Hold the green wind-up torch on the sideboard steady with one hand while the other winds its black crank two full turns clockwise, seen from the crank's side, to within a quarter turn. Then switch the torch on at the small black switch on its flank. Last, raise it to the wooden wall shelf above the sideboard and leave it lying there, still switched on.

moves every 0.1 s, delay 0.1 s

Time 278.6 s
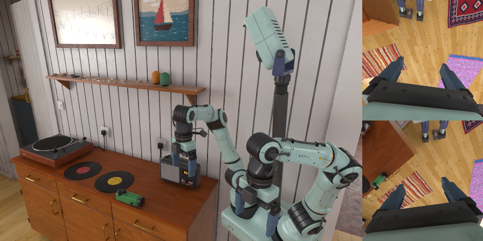C520 R500627453500600500559500419094e540593511 L549627381500600500559500419094e616593402

hold
R496504503501497501500 L498503503500497500500
R491511508502493503500 L494507507500493499494
R482521517504487506500 L487515514500487499500
R474531524506481509500 L481522520500480498494
R466538531508476511500 L476528526500475498500
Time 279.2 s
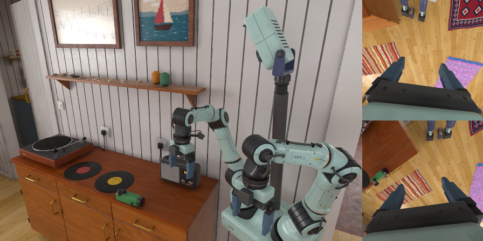C520 R496632456495600503567505426094e542593512 L546630384501600500567500426082e615594402

R463541533510473512500 L473531530500471497495
R461542535512471512500 L471533531500469497500
R461541535513471512500 L471534532500468497495
R460541537515471511500 L471534532500468498500
R460539537516471511500 L471534533500469498495
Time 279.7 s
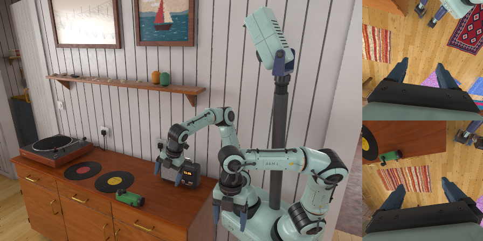C520 R480650471475596513588528461094e549591514 L534644397505600501592496462072e607595403

R460539537518470510500 L471534532499469497500
R460537537519471510500 L470534532499469497494
R460536537521471509500 L470534531498468497500
R461535536523472509500 L470534532498468497495
R462534536524473508500 L471534532498468497500
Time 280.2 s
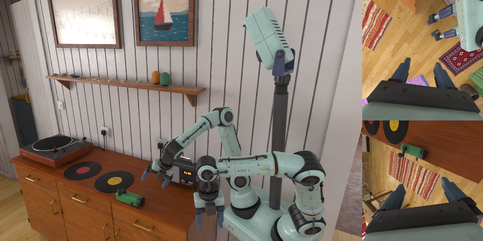C520 R462667488453585524589545513094e548591515 L521659412509600503599491509056e593598405

R463532535525474508500 L471534532498468497495
R464530535527475507500 L471533531497469497500
R465529534528477507500 L471533532497469496495
R465527533529478506500 L471533532497469496500
R466526533530480506500 L471534532497468496495
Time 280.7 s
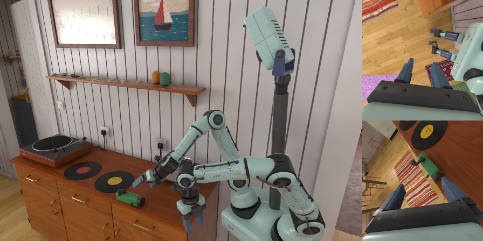C520 R447681504435568533570537562094e538595516 L509674426513599504583487555046e576604412

R468524532530481505500 L472532531496470497500
R471522530530483505500 L474530529496472497500
R476518525525486504500 L478525524497477498500
R482513519520489503500 L484519518498482498500
R489508511512493502500 L490512510499489499500
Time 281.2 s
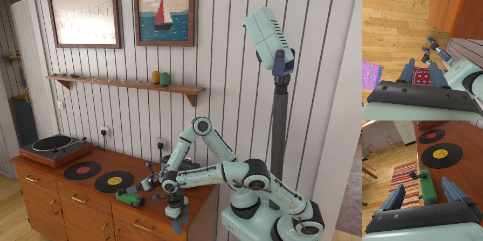C520 R434691518422548539548507587094e523604518 L497687439517598505552487584041e561614423

R495503505506497502500
R498501501502499501500
hold
R500500500 L500500500
R500500500500500500496
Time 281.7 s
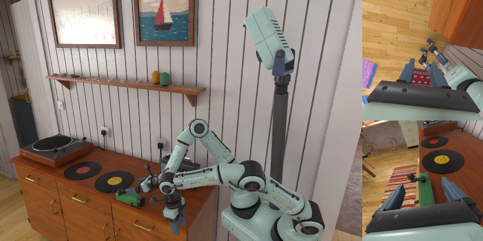C520 R432692520419544539544500590094e519607519 L496689441517598506546487588041e558617425

R499505501e496504504
R497512501500500500493
R494522502
R492530502500500500495
R491532503
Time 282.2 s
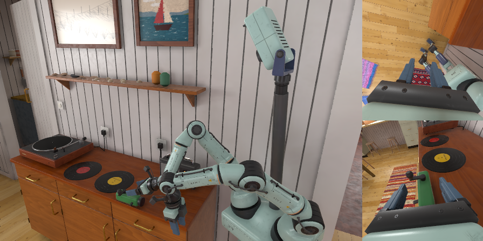C520 R431697520419544539544500590078e516609520 L496690441517598506546487588041e558617425

R490530503500499500497
R491524503
R492519504
R494512503
hold
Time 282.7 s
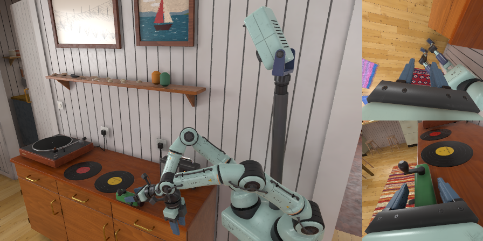C520 R427709522419544539543500590075e508619521 L496690441517598506546487588041e558617425

R499502500
R500500500500500500460
R500500500500500500460
R500500500500500500460
R500500500500500500490
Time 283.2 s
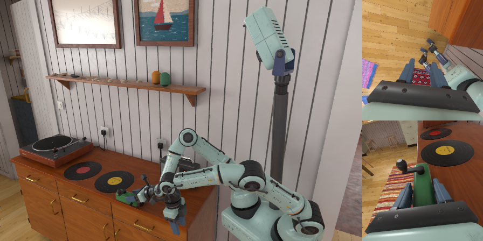C520 R427710522419544539543500590054e507620521 L496690441517598506546487588041e558617425

R500500500500500500490
R500500500500500500490
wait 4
R499491497499497499500
R499482494498494496500
R497475486497487490500
R497474478496482485500
R498473472496475483500
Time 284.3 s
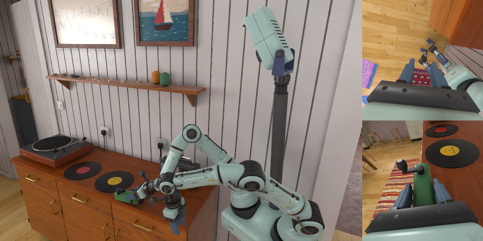C520 R426704519420552530534499594054e511615522 L496690441517598506546487588041e558617425

R501473472496473483500
R505476476498474487500
R507481481499477490500
R508486484500479492500
R509486485501477493500
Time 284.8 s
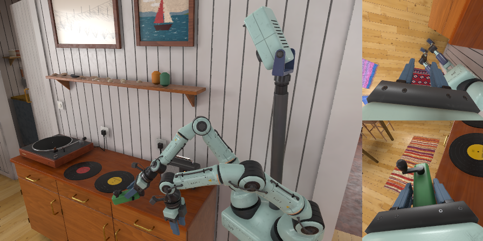C520 R427695509429570498496500600054e523604520 L496690441517598506546487588041e558617425

R512485482501472494500e509492492
R516486482501468495500
R520490482501466497500
R523496484500465499500
R526501485499465501500
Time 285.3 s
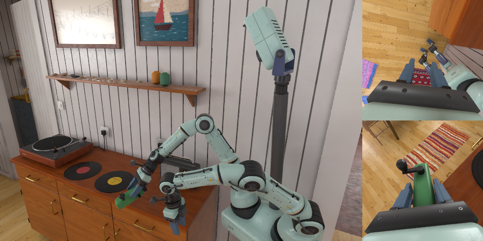C520 R433690502441576472457500590054e527601519 L496690441517598506546487588041e558617425

R529505485497465503500
R533509484495465504500
R538513485493466505500
R541515487492466505500
R546517489490466504500 L501500505
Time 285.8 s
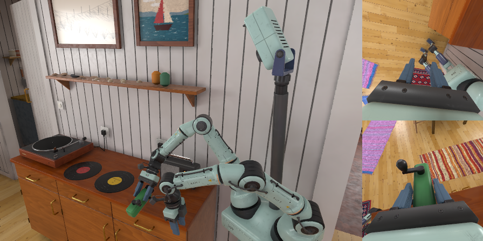C520 R448694494464571439414500551054e525603521 L496690441517598506546487588041e558617425

R550518492489466503500 L502500513500502500500
R554518496487468502500 L504502527501504500500
R555516500487470502500 L506503540501507500500
R555514504487472501500 L508504550501508501500
R554512507488473500500 L509504556502510501500
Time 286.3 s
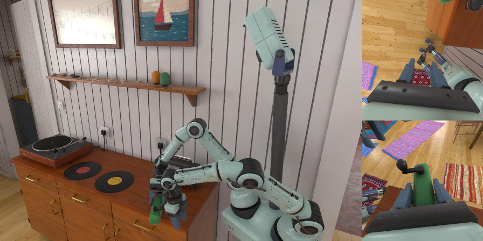C520 R468701491493559419400500509054e518609525 L497690449517598506550486586041e558616428

R550513509489476498500 L509504559502510501500
R545514509491479498500 L509505559502510500500
R533516508493484498500 L509504558502509500500
R519516505497489499500 L509504554502509500500
R508513502 L507503545502508501500
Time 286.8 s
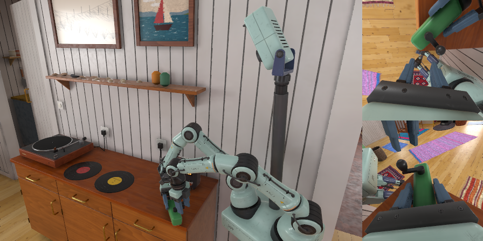C520 R488707494523546414404499474054e512617529 L501692474517598505562485577041e558618440

R502507500 L505503535501506501500
L503502521
L502501510
L500500503
hold
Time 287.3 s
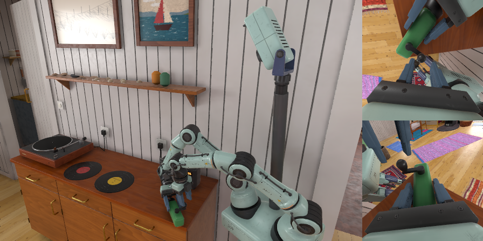C520 R490710495527544415405500469054e510620530 L504693488517598505568484572041e557620448

hold
L500501500
L499508500500501500500
L498516500
L497521500
L497520501499500500493
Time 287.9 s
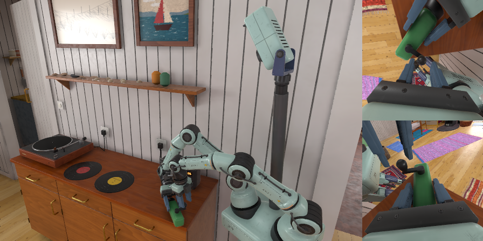C520 R490710495528544415405500469054e510620530 L503696489517598505569484571041e557621449

L498514501
L499508501500500500466
hold
hold
hold
L500502498500503500500
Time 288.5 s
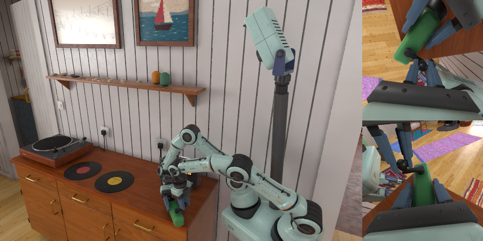C520 R490710495527544415405500469054e510620530 L503701489517598505569484571024e555623450

L500502494500514500500
L501502489500529500500e496504493
L500502481499549500500
L497502476499563500500
L492502474499571500500
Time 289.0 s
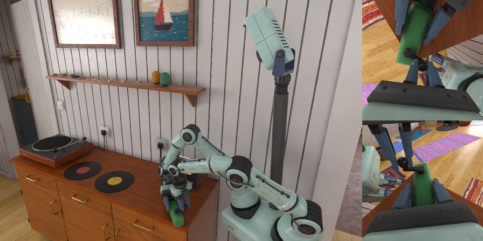C520 R490710495526544414405500470054e510620530 L503701485518598499590484541024e554624448

L487502475499574500500
L482502479499575500500
L478502483499575500500
L474502488500575501500
L472502494500575501500e495506489
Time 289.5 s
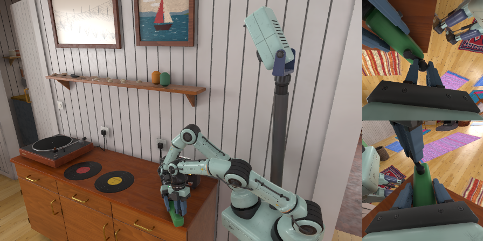C520 R490710495526544414404500471054e510620530 L497701476508598483578484440024e553626445

L472502501500575501500e494507488
L473502507501575500500
L475502513501575500500
L478502519501575500500
L483502524502575500500
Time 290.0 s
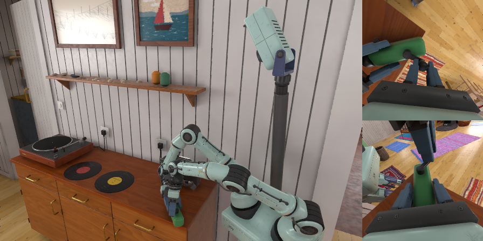C520 R490710495526544414404500471054e511620530 L486701477489598485481483403024e550629441

L488502527502576500500
L495502529502576499500
L501502530501576499500
L508502529501575498500e492516487
L514502528501575498500e491518488
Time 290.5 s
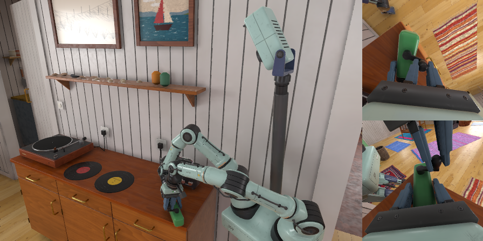C520 R490710495527544414405500470054e511620530 L482701488481598503405483474024e548632437

L520502524501575498500
L524502520500576497500
L528502513500575497500
L530502507499575497500
L531502500499575497500
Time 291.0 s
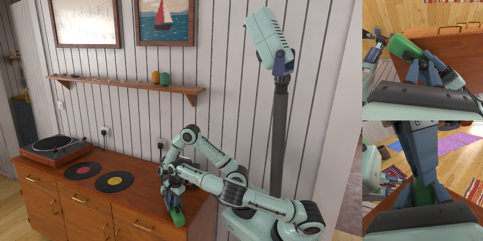C520 R491710495528544415405500469054e510620530 L489701496494598518434483573024e545638432

L530502494498575498500e495516496
L528502487498575498500
L524502482498572498500
L518502479498563498500
L512502481497550499500
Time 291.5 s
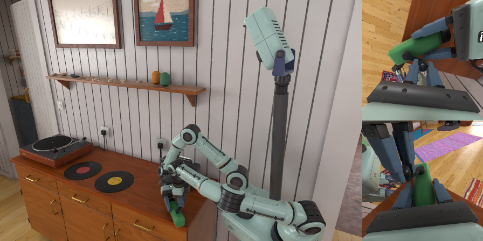C520 R491710494527544415405500469054e511620530 L500701494513598513536483592024e543644430

L507502485497531499500
L503502490497515499516
hold
hold
hold
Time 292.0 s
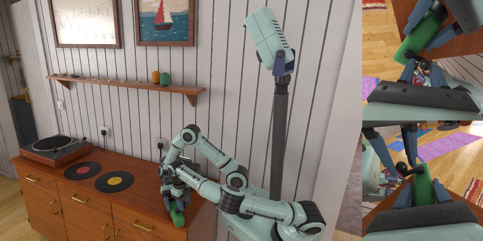C520 R490710494527545415405500469054e511620530 L503701489517598506566484574040e543645430

L500500501499498500500
L499500502498487500500
L499500502497472499500
L499500502493454498500e501496500
L499500501491440496500
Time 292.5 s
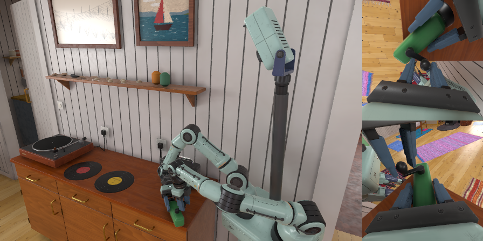C520 R490710495527545415405500469054e510620530 L503701489517598506550486586040e543644431

L499501501489432495500
L499500500488429495500
L500500500488429495500
L500500500488429495500
L500500500488428495500
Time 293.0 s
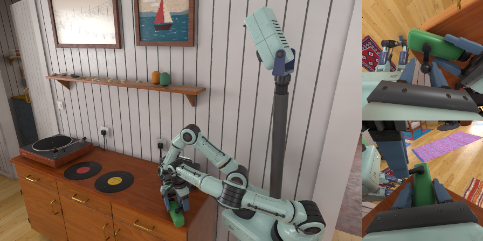C520 R490710495527545415405500469054e510620530 L503701490517598507451502587040e544640432

L500500500488428495500e503491505
L499500501488429495500
L500501500488429495500
L499500501488429495500
L500500500487428495500
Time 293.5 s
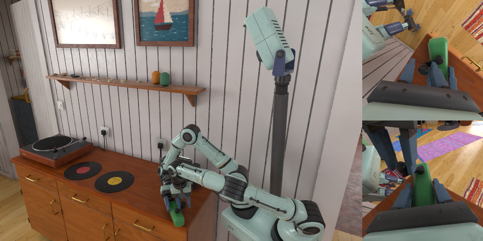C520 R490710495527545415405500469054e510620530 L503701490517598507402517495040e546636434

L500500500488429495500
L500500500488429495500
L500500500488429495500
L499501501488428495500e505492509
L499500500488428495500
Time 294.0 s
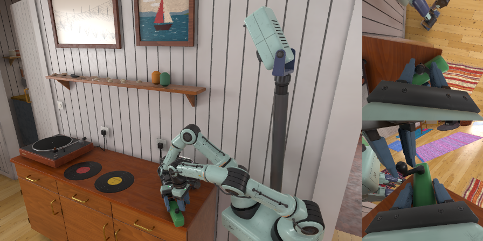C520 R490710495527545415405500469054e510620530 L503701490517598507451514414040e549630438

L499500500488429495500
L500500500488429495500
L500500500488429495500
L500500500488429496500
L499500500487429496500
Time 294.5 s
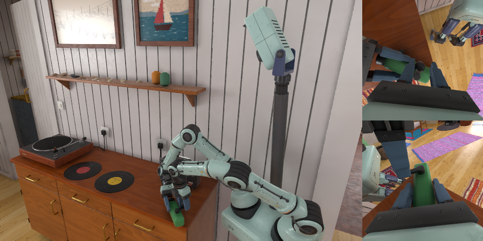C520 R490710495527545415405500469054e510620530 L503701490517598507564494423040e552627443

L500500500487429495500e505495512
L500501500488428495500
L500501500488428495500
L499500500488430496500
L500500501490440496500
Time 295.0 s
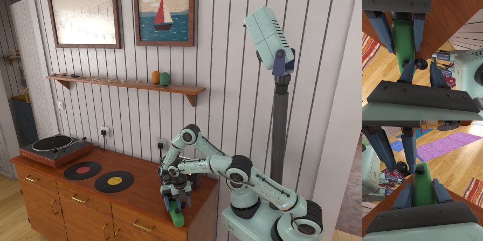C520 R490710495527545415405500469054e510620530 L503701490517598507598483512040e555624449

L500500501492453497500
L500500500495471498500
hold
hold
hold
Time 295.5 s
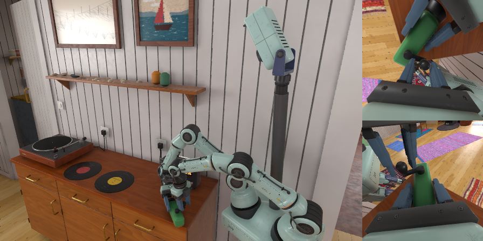C520 R490710495527545415405500469054e510620530 L503701490516598506569484571040e557622453

L498501503502500501500
L497501506503500501494
hold
L498500504
hold
L499500501500500500466
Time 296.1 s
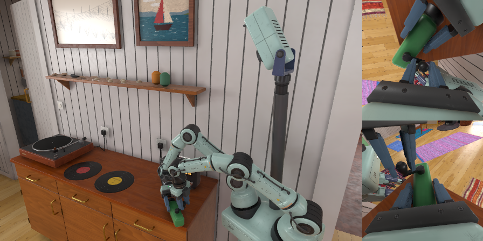C520 R490710495527545415405500469054e510620530 L502701491516598509569483571034e556623453

L500500500
hold
hold
L500500498500502501500
L501500495500513501500
L503500489500529500500
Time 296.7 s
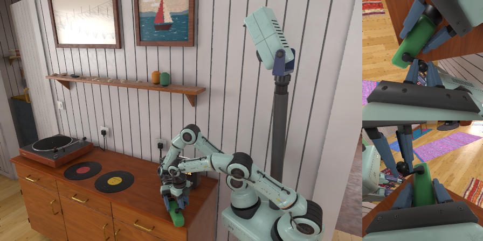C520 R490710495527545415405499469054e510620530 L502701492516598509569482570024e556623453

L504500482499549500500
L503500476499563500500
L499500473499571500500
L493500473499574500500
L487500474499575500500
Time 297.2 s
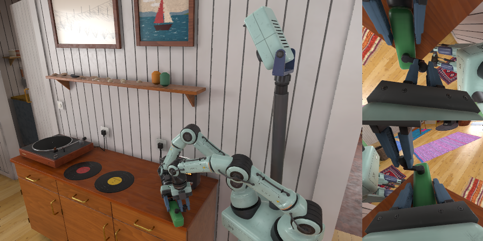C520 R490710494526545414404500471054e510619530 L503701484518598496598482500024e555623450

L482500478500575500500e495505488
L478500482500575501500
L475500488500575501500
L472501494500575501500
L471501500501575501500
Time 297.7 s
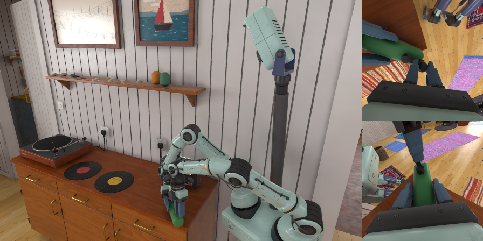C520 R490710495525545414404500472054e511619530 L495701476505598482544482412024e553625446

L472501507501575501500
L474501513501575500500
L478501519501575500500
L482501523502575500500
L488501527502575499500
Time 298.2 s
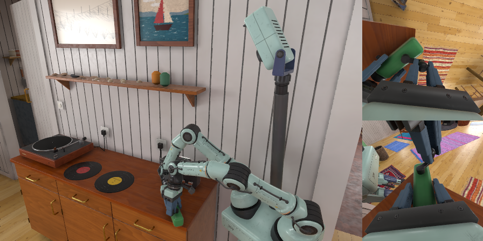C520 R490710495525545414404499471054e511620530 L485701479486598487442481421024e551628442

L494501529502576499500e492513484
L501501530501576498500
L507501530501576498500
L513501528501575498500
L518501525501575498500
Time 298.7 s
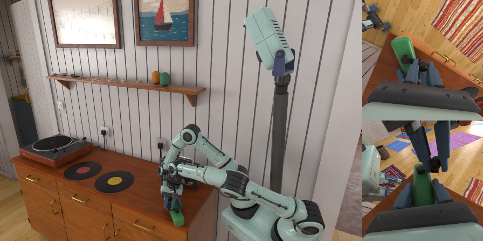C520 R490710495527545415405499469054e511620530 L483701490482598506403481517024e548632437

L523501520500575497500
L527501514500576497500
L530501508499576497500e493517491
L531501501499575498500e493517493
L530501494499575498500e494515494
